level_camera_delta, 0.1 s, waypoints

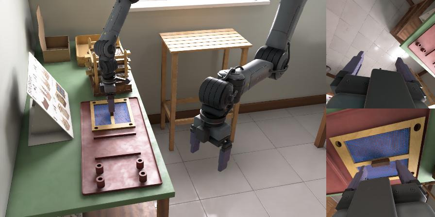R -237 881 1425, 0 100 0, -21 0 98, 84. L 140 638 759, 0 100 0, -67 0 74, 94. Base. Camera 947, 1 53 85, 100 -2 0

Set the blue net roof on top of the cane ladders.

R501511500500500500500 L500500500 B500500500
